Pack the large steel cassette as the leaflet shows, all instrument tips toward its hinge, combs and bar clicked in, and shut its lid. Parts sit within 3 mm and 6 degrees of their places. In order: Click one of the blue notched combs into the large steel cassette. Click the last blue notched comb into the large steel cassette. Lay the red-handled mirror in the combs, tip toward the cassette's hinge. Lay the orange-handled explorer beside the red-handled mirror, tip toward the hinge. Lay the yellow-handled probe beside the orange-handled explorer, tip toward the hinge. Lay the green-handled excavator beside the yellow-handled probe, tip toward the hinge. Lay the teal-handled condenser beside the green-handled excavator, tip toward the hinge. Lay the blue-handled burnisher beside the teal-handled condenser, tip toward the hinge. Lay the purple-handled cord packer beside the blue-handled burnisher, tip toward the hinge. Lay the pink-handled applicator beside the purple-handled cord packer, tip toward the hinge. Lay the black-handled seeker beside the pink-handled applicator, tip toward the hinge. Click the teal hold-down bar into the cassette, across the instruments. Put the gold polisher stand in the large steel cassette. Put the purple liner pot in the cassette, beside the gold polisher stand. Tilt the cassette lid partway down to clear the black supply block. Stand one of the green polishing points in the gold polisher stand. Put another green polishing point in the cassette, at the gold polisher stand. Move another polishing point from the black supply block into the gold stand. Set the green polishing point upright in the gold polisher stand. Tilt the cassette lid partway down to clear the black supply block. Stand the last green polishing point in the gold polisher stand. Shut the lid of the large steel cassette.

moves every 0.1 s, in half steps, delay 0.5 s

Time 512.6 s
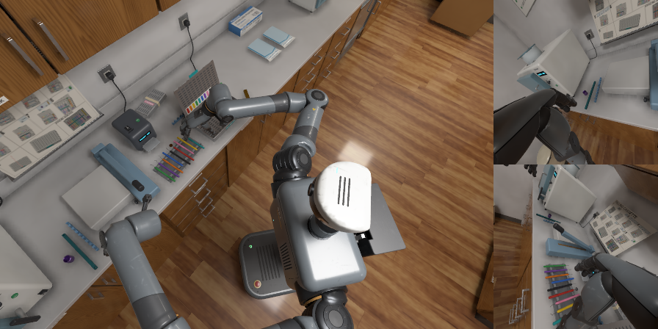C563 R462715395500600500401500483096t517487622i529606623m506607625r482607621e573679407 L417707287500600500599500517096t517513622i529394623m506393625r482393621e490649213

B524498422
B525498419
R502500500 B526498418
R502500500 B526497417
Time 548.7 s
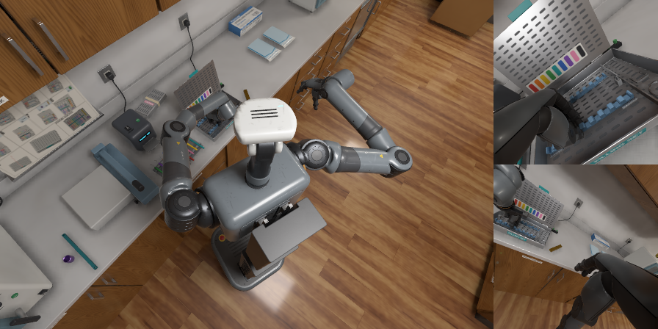C563 R582715447500600500447500585096t517487622i529606623m506607625r482607621e635679347 L474772448505600499581495441001t516463624i524445624m506445624r486457556e447681368

L500486500
L500490498
hold
hold
hold
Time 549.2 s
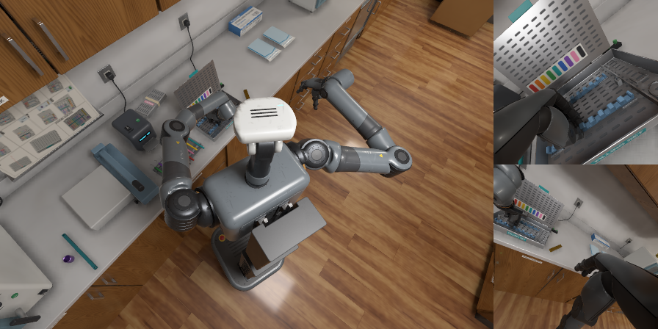C563 R582716448500600500447500585096t517487622i529606623m506607625r482607621e635679347 L474771448505600498581495441001t516463624i524445624m506445624r486457556e447681368

hold
L498500500
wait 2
L500506500
L500510500498498498500
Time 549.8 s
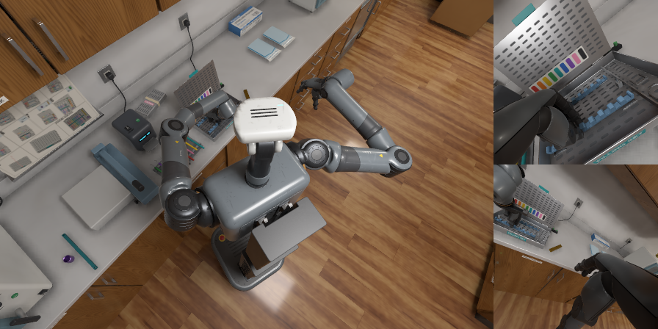C563 R582716448500600500447500585096t517487622i529606623m506607625r482607621e635679347 L474770448505600498581495441001t516463624i524445624m506445624r486457556e446679368

L500512500
L500510500
L500506502
L499504504
L500504498
L502504492
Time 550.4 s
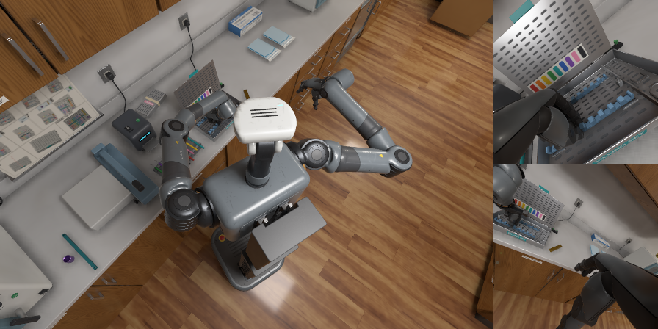C563 R582716448500600500447500585096t517487622i529606623m506607625r482607621e635679347 L474771448506600498581494442001t516463624i524445624m506445624r486457556e446680368

L501508496
L500512502
L500516502
L500524500
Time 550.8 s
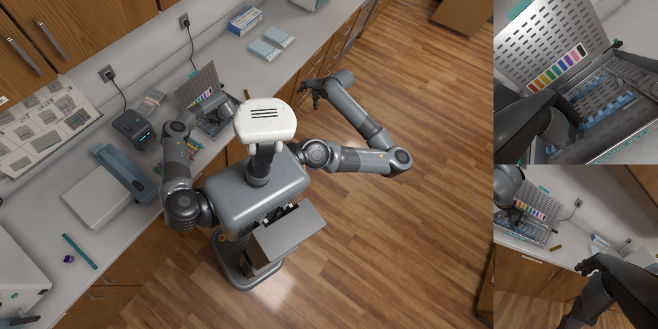C563 R582715447500600500447500585096t517487622i529606623m506607625r482607621e635679347 L474772448506600498581494442001t516463623i524445624m506445624r486457556e447681368

L500524502
L498520502
L498514502
L498506502
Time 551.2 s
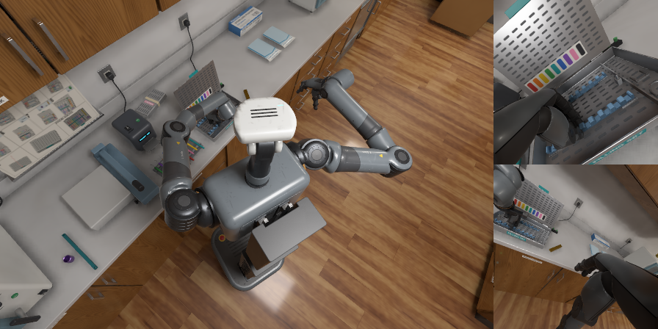C563 R582715447500600500447500585096t517487622i529606623m506607625r482607621e635679347 L474773448506600498581494442001t516462623i524445624m506445624r486457556e447682368

L498502502
L500500502
hold
hold
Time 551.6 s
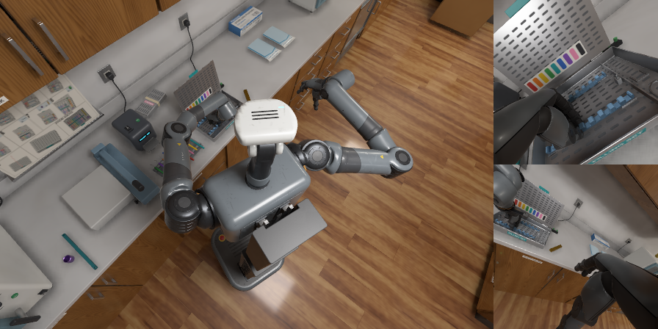C563 R582715447500600500447499585096t517487622i529606623m506607625r482607621e635679347 L474773448506600498581494442001t515462623i524445624m506445624r486457556e448683368

Lt505473488i499514494m500511494r500501501
Lt503486494i500505497m500503497r500502504
Lt502502499i501494500m500495500r500500507
Lt501508500i501490500m500492501r500502508
L498498502t501508500i501491500m500492501r500501507
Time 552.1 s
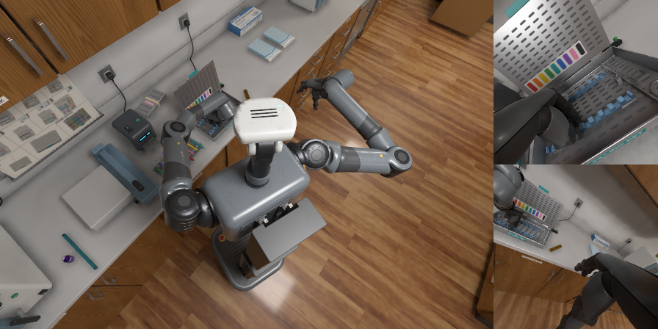C563 R582715447500600500447500585096t517487622i529606623m506607625r482607621e635679347 L474773448506600498581494442001t515462623i524445624m506445624r486457556e447682368

Lt501507501
Lt501503500i500499500m500498500
Lt500500501
L500494500t500499500
L500484500
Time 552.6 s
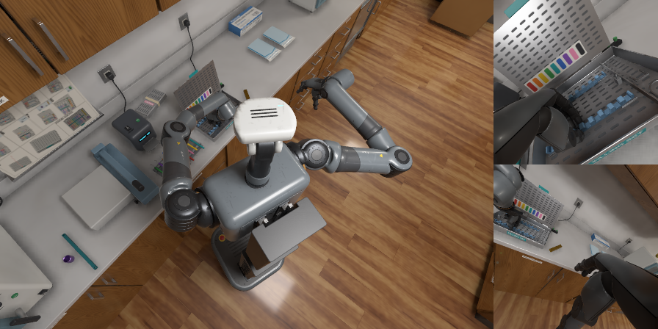C563 R582715447500600500447500585096t517487622i529606623m506607625r482607621e635679347 L474773448506600498581494442013t516467623i525439624m506439624r487459564e447682368

L500472500
L500464498
L500464498
L500472500
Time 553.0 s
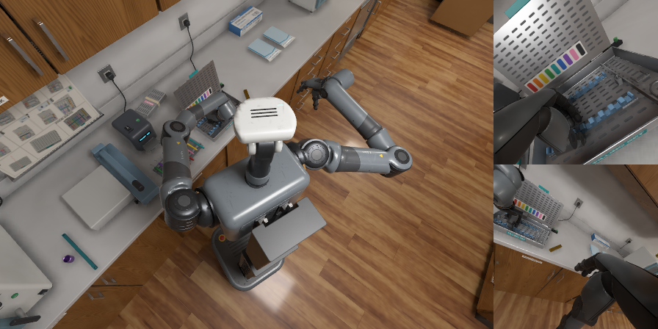C563 R582716447500600500447500585096t517487622i529606623m506607625r482607621e635679347 L474773448506600498581494442020t517472624i525436624m506435624r487459567e447682368

L500484500
hold
hold
hold
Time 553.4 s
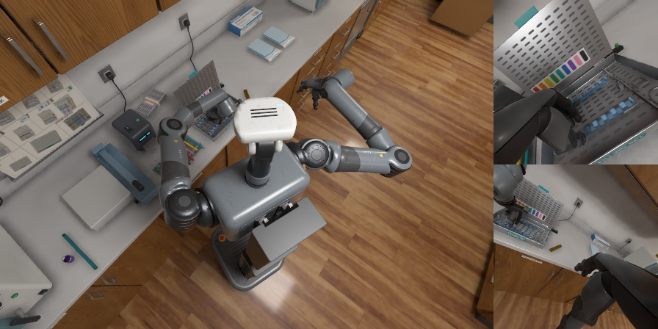C563 R582716448500600500447500585096t517487622i529606623m506607625r482607621e635679347 L474767448506600498581494442019t517471624i525436624m506435624r487459567e445678368

Lt500501500i500498501m500501500
Lt499510502i501488503m500507496
Lt499525502i502473503m500520477
Lt500535499i503468500m500521460
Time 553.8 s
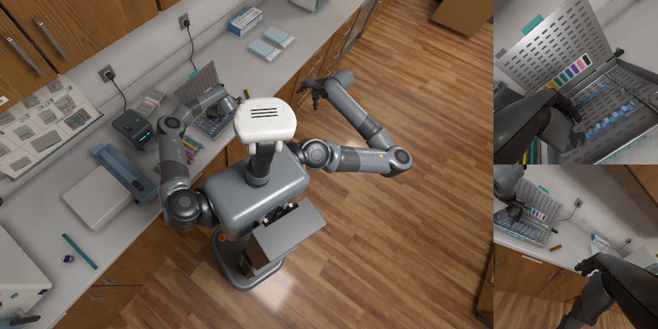C563 R582716448500600500447500585096t517487622i529606623m506607625r482607621e635679347 L474764448506600498581494442019t517471624i525436624m506435624r487459567e444676368

Lt501531497i503472496m500511460
Lt501520496m500501474
Lm500499489
Lt500504499m500500496
hold
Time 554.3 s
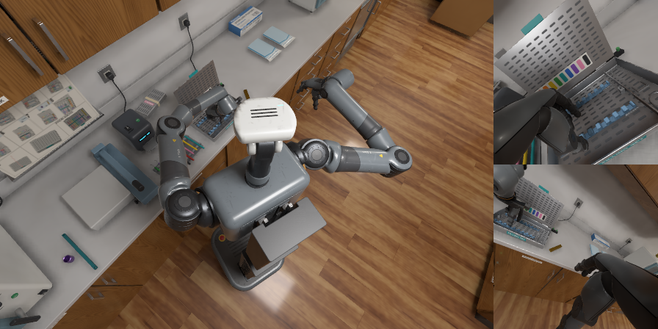C563 R582716448500600500447500585096t517487622i529606623m506607625r482607621e635679347 L474764448506600498581494442037t516486626i527416628m506451610r487459567e444676368

hold
hold
hold
L494488501500502500500t500495502i500505501
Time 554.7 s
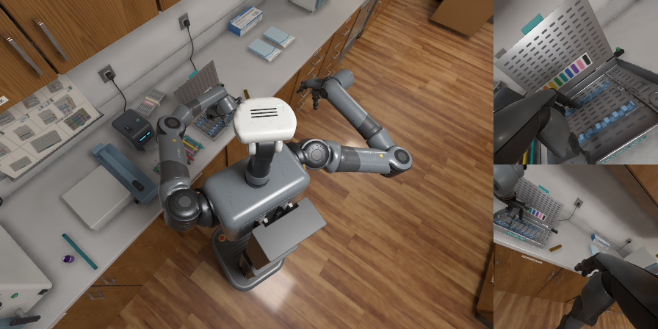C563 R582716448500600500447500585096t517487622i529606623m506607625r482607621e635679347 L474764448506600498581494442069t517512622i529397625m506456576r487459567e444676368

L485476501500506500500t500489502i499510501
L477472495498510498500t500489502i499510500
L468476489498514498500t500488501i499507499
L464480486498518498500i499506499
L465484484498520498500i499510500
L467486481497520497500t500496498i499510499
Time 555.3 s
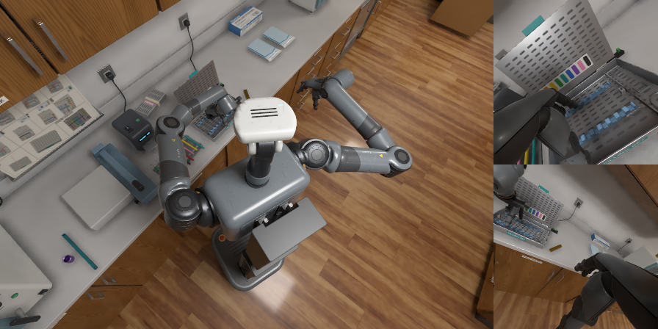C563 R582716448500600500447500585096t517487622i529606623m506607625r482607621e635679347 L473762448506600498580494441066t517511623i528401626m506456575r487459567e443675368

L468488479496520499500t500493499i499511500
L468490479496520499500t500491500i499511500
L468492479498520500500t500490500i499512500
L468494477498520500500t500490500i499513500
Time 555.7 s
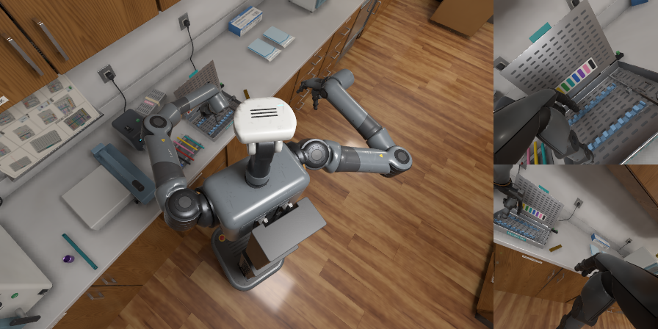C563 R582716447500600500447500585096t517487622i529606623m506607625r482607621e635679347 L467757446507600496573492432047t517497625i527412625m506456575r487459567e435670365

L468496477496522499500t500492500i499512500
L470498477496522499500t500491500i500506500
L471498475498520500500t500490500i500504500
L471498475498520502500t500489500
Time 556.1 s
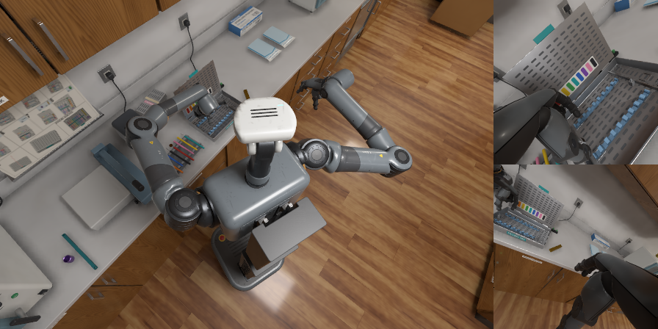C563 R582716448500600500447500585096t517487622i529606623m506607625r482607621e635679347 L460755441507599493562490422032t517489624i526426625m506456575r487459567e425667360

L471498475498520502500t500497499i500505499
L473500474500522502500t501490497i499513495m500500498r500500498
L473502472500522502500t500496500i500499500m500499500r500501500
L473502472499520504500t500494499i500502499m500500499r500500499
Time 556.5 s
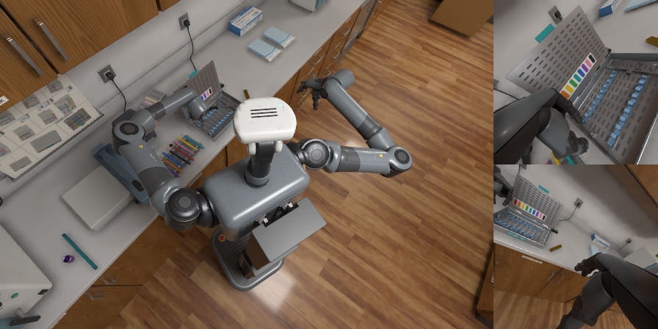C563 R582716448500600500447500585096t517487622i529606623m506607625r482607621e635679347 L453754436506599490548489413015t517479624i525438625m506456575r487459567e417665353

L473502472499520504500t500490497i499506497m500500497r500500497
L475504472499520504500t499501501i500496501m500500501r500500501
L476506470499520504500
L478506471501522504500r500500502
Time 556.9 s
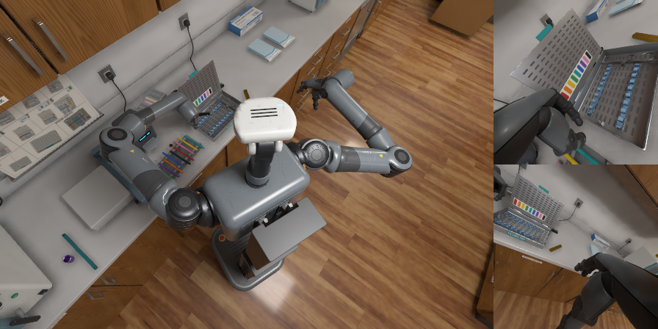C563 R582716448500600500447500585096t517487622i529606623m506607625r482607621e635679347 L447754430502599489534489406001t518469622i524447623m506456574r487459566e410663347

L478506471501520504500
L480506467503520505500
L481508465503520507500
L483512466505520507500
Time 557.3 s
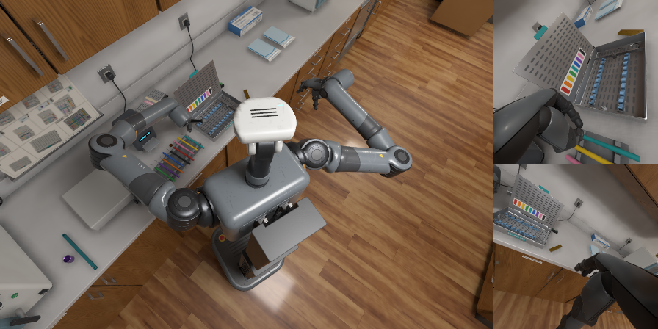C563 R582716448500600500447500585096t517487622i529606623m506607625r482607621e635679347 L441754424497599488519489402000t517464622i524445623m506456573r487460565e405662340

L485512466505518505500
L489514465507518506500
L491516465509518508500
L493520464509516508500
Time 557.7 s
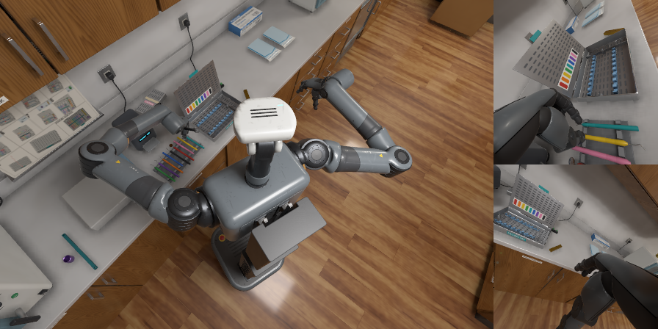C563 R582716448500600500447500585096t517487622i529606623m506607625r482607621e635679347 L436756418492599491504492400004t516468624i525440625m506456575r487460567e401661333

L497524465509514508500
L503528466510512508500
L509528469511510506500
L509524477507506506500
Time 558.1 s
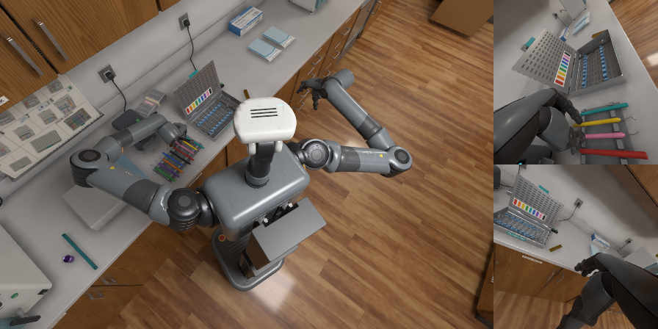C563 R582716448500600500447500585096t517487622i529606623m506607625r482607621e635679347 L433759410486599498490496401004t516468624i525440625m506456575r487460567e398660326

L507520485503502503500
L506512493
hold
hold
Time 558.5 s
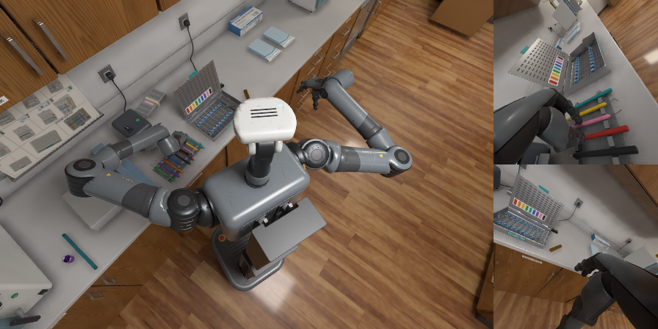C563 R582716447500600500447500585096t517487622i529606623m506607625r482607621e635679347 L433764403480598507480503402004t516468624i525440625m506456575r487460567e395663319

hold
L500500500
hold
hold
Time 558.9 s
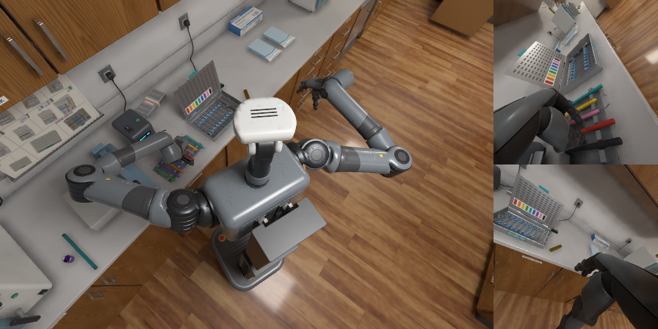C563 R582716448500600500447500585096t517487622i529606623m506607625r482607621e635679347 L434767400479597510478505403004t516468624i525440625m506456575r487460567e394667317

L498510502
L495522503502502502500
L495524503
L495520503500500500500
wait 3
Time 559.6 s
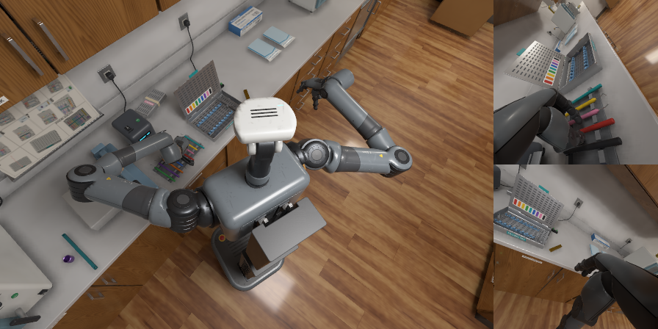C563 R582716447500600500447500585096t517487622i529606623m506607625r482607621e635679347 L434769401479597510478505403004t516468624i525440625m506456575r487460567e394668317

Lt501493500i500504501
Li500504500
Lt500493500i499506500
Lt500497499i499505499
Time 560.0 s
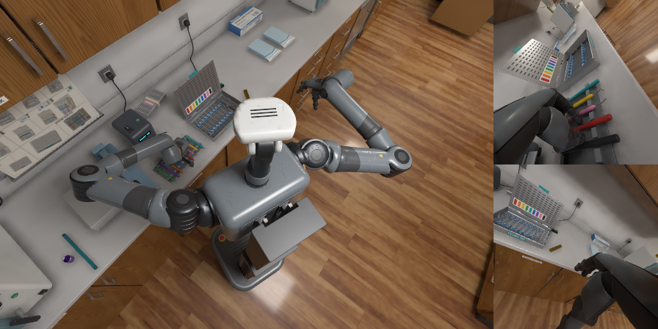C563 R582716447500600500447500585096t517487622i529606623m506607625r482607621e635679347 L433772401478597510478505403004t516468624i525440625m506456575r487460567e395670318

Lt501494498i500506498m500500499r500500499
Lt501490496i499510496m500500497r500500497
L500502500t501492497i499506497
Lt501494498i499505498m500500497r500500497
Lt502495499m500500497r500500497
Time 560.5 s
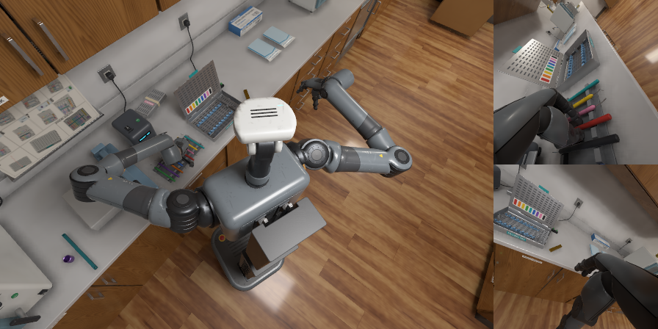C563 R582716447500600500447500585096t517487622i529606623m506607625r482607621e635679347 L433772401478597510478505403000t517464625i524443626m506456575r487460567e395670318

Lm500500497r500499498
hold
L502494500
L502482500
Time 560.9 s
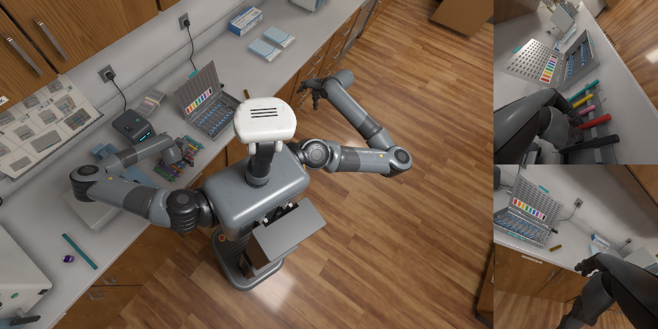C563 R582716448500600500447500585096t517487622i529606623m506607625r482607621e635679347 L433772401478597510478505403000t516464624i524444625m506456573r487460564e395670318

L509474514500496500500
L520474541500490502500
L536476569498486502500
L552478593498488502500
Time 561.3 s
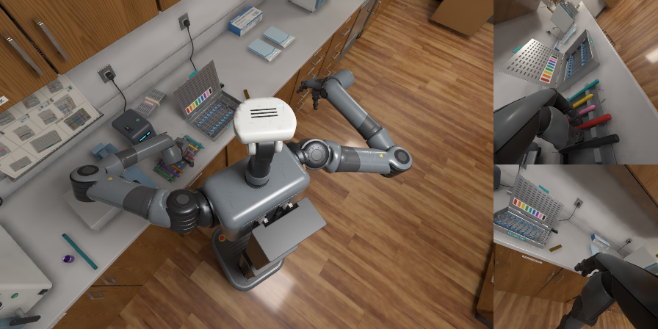C563 R582716447500600500447500585096t517487622i529606623m506607625r482607621e635679347 L433772401478597510478505403000t516464624i524443625m506456569r487459562e395670318

L564478602500498500500
L570480601500508500500
L567488588502516500500
L562502573502520498500t501493498i499507498m500500499r500500499
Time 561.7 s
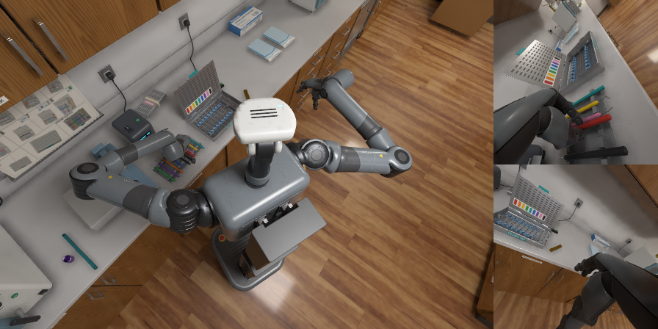C563 R582715447500600500447500585096t517487622i529606623m506607625r482607621e635679347 L435768405478597509481505402000t516464624i524443625m506456569r487459562e396669321

L544512552502518498500t501492498m500500498r500500498
L522520531502512498500t502491497i499508497m500500497r500499497
L507518516i499509496m500500497
Lt502492498i499508497m500500497r500499498
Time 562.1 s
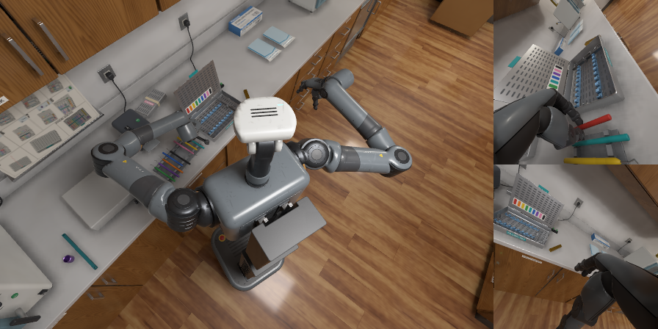C563 R582716448500600500447500585096t517487622i529606623m506607625r482607621e635679347 L448764426477597507483503401000t516464624i524443625m506456569r487459562e405671340

Lt502495499i499505498m500500499
L500498498502500500500m500500501r500501501
L500500500m500500503r500501502
hold
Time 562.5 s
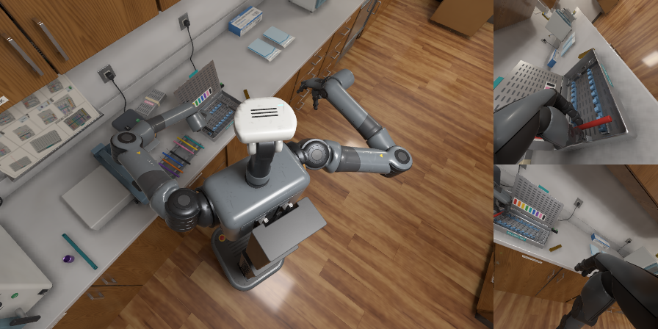C563 R582716448500600500447500585096t517487622i529606623m506607625r482607621e635679347 L458766438479597510472504404000t516463624i524443625m506456567r487459560e413674350

hold
hold
L500508498502496500500
L500516498502494502500
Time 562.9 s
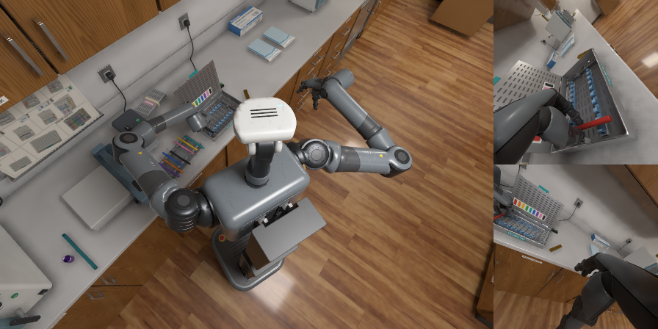C563 R582716447500600500447500585096t517487622i529606623m506607625r482607621e635679347 L458767439479597511471505404000t516464624i524443625m506456565r487458558e414675350

L500518498
L500518500500498500500t502496499i500504499m500500501r500500501
L500512500t501499500i500501500m500500501
Lt501500500i500499500m500500499r500500499
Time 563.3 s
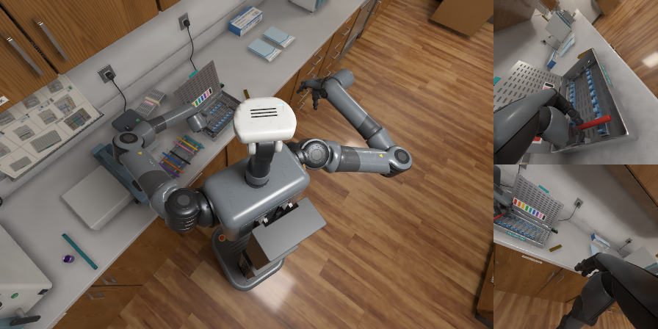C563 R582716448500600500447500585096t517487622i529606623m506607625r482607621e635679347 L458767439479597512472505404000t516464624i524443625m506456568r487459560e414675350

Lt501502500i500499500m500500499r500500499
Lt501503500i500498500
Lt501503500i500498500
Lt501505500i500497499
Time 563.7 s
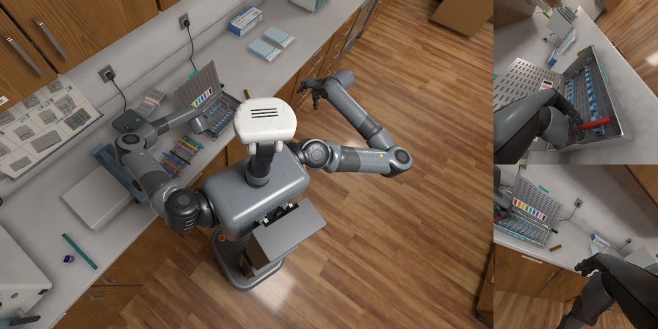C563 R582715447500600500447500585096t517487622i529606623m506607625r482607621e635679347 L458770439478597512474506404000t515464624i524443625m506456568r487459560e415677351

hold
Lt501506501i500499500
Lt502506501
hold
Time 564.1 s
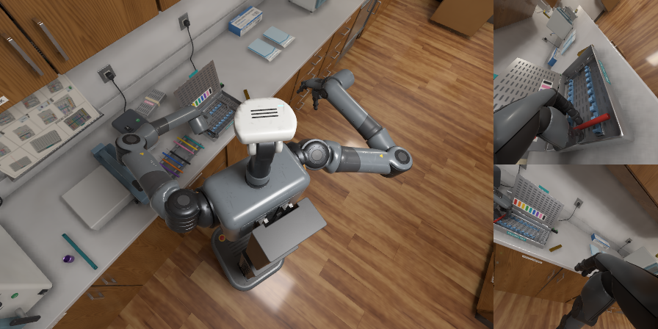C563 R582716447500600500447500585096t517487622i529606623m506607625r482607621e635679347 L458770439478597512474506403000t515465623i525441625m506456568r487459560e415678351

Lt501506502
hold
hold
hold
L498490498
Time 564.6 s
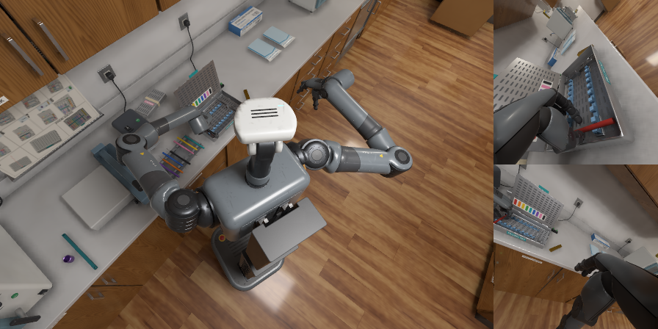C563 R582716447500600500447500585096t517487622i529606623m506607625r482607621e635679347 L459770439478597512474506404004t516467623i525439625m506456568r487459560e415678351

L497474495
L487464483500502498500t499503500
L475464466499504494500
L454474439498506491500
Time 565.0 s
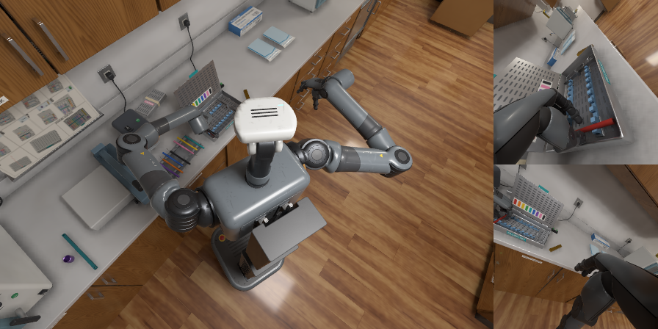C563 R582716448500600500447500585096t517487622i529606623m506607625r482607621e635679347 L459770439478597512474506404005t517469624i525439625m506456568r487459560e415678351

L438484417496506489500t499500500m500500502r500501502
L432494406496504491500t500497500m500501505r500501504
L432498399t500496499i500501500m500500505r500501505
L436502398m500500505r500500505
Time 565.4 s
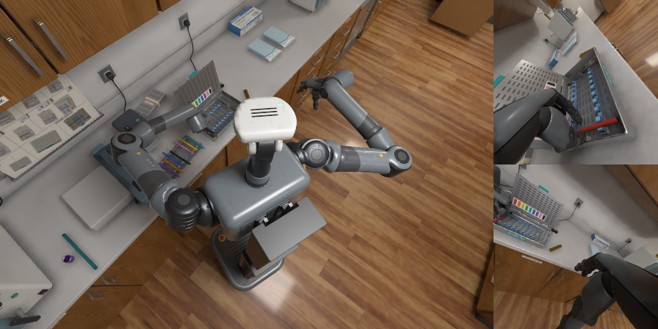C563 R582716448500600500447500585096t517487622i529606623m506607625r482607621e635679347 L457765437479597512474506404006t517469624i525439625m506456568r487459560e413675349

L438504397498498500500
L442506398499494504500
L444512400501492506500
L452516412501492506500
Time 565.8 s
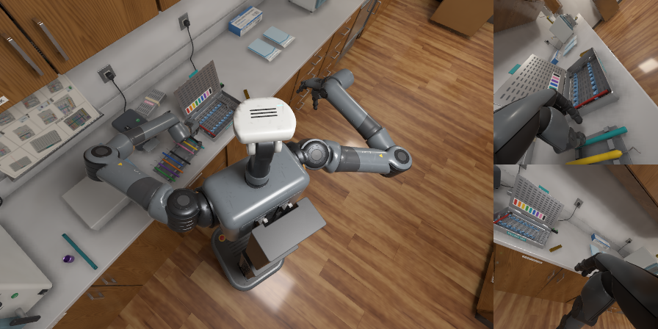C563 R581715447500600500447500585096t517487622i529606623m506607625r482607621e635679347 L444762419485598511471506405006t516470624i525439625m506456571r487460562e401668333

L462520428500492508500
L475520456
L484518478
L493512492498498502500
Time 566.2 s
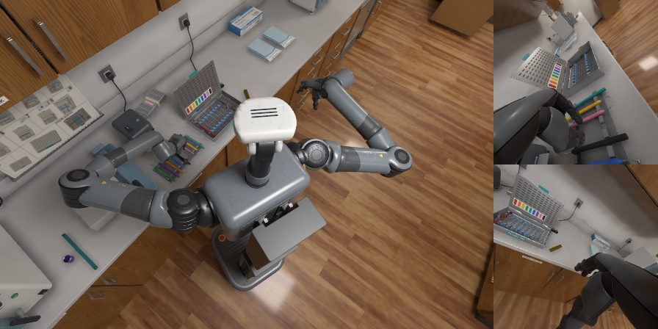C563 R582716448500600500447500585096t517487622i529606623m506607625r482607621e635679347 L431763397483598511473506404004t516468623i525440625m506456574r487459566e393664312

hold
hold
hold
hold
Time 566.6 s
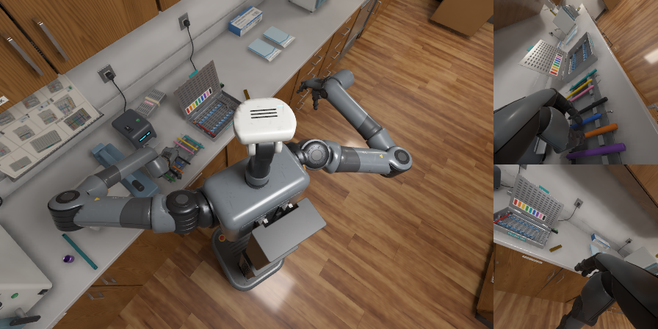C563 R582715447500600500447500585096t517487622i529606623m506607625r482607621e635679347 L423766384479597511477506403004t516468623i525440625m506456574r487459566e392664296

L498510502
L495522503
L493524503
L496520501
L498510500
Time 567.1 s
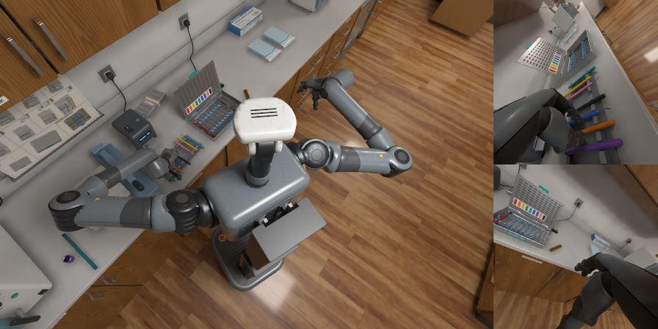C563 R582715447500600500447500585096t517487622i529606623m506607625r482607621e635679347 L423767383478597510478505403004t516468623i525440625m506456574r487459566e392665296

hold
L500500500
Lt501498500i500503500
Lt500496500i499505500
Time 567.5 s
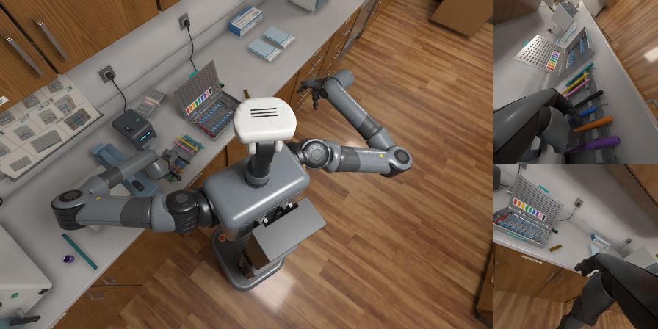C563 R582716448500600500447500585096t517487622i529606623m506607625r482607621e635679347 L422772384478597509478505403004t516468623i525440625m506456574r487459566e392667297

Li499505500
Lt500498500i499506500
Lt501497499i500504498
Lt501493498i499508496m500500497r500500498
Lt501492497r500500497
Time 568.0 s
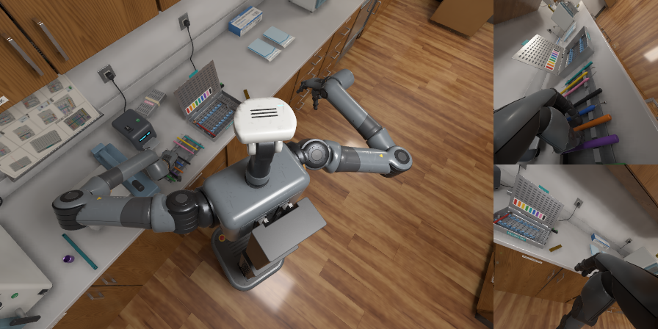C563 R582716447500600500447500585096t517487622i529606623m506607625r482607621e635679347 L421772384478597510478505403003t517467623i525441625m506456574r487459566e392668297

Lt501491497i499508497m500500497
Lm500500497r500500497
Lt502492498m500500497r500500497
Li499509497m500500497
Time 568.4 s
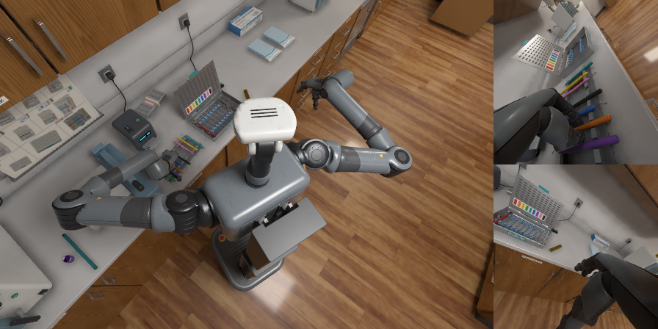C563 R582716447500600500447500585096t517487622i529606623m506607625r482607621e635679347 L422772384478597510478505403000t516466624i524445626m506456574r487459566e392668298

L500498500m500500497r500500497
L502486500
L506472501m500500497r500499497
L518470520
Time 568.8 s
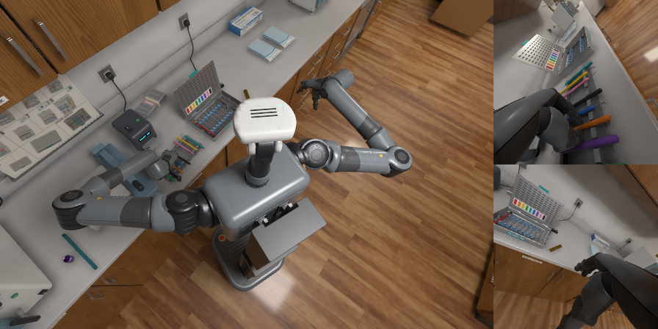C563 R582716447500600500447500585096t517487622i529606623m506607625r482607621e635679347 L421772384478597510478505403000t516464623i524445625m506456571r487459563e392668298

L533472544502500502500
L549476574m500499498r500499499
L561478595500500502500e510512596
L568482603e519514611
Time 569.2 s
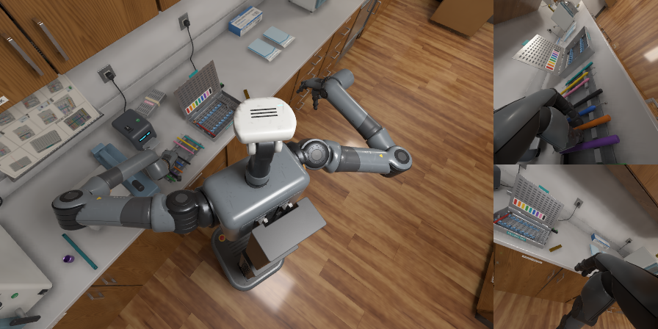C563 R582716448500600500447500585096t517487622i529606623m506607625r482607621e635679347 L422771384478597510478505403000t516465623i524445625m506456567r487459560e392667297

L569486605500502502500
L570490603
L570490601502504500500
L570498601502506498500
